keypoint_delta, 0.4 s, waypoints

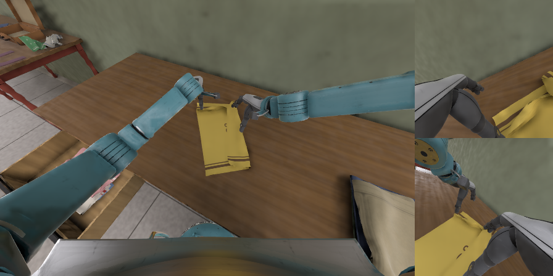R 122 400 384, -33 94 11, -14 -16 98, 96, tips 15 -12 123, 21 104 125, 4 106 126. L -31 410 525, 9 95 31, 7 31 -95, 96, tips 16 13 123, 21 -104 125, 4 -106 125. Base. Head 0 55. Camera 1290, 0 82 57, 100 0 0

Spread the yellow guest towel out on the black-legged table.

R492504495496494486508510489t500500501i500502500m500500500 L493499443533489478523511483t500500500i500498500m500500500 B500500500
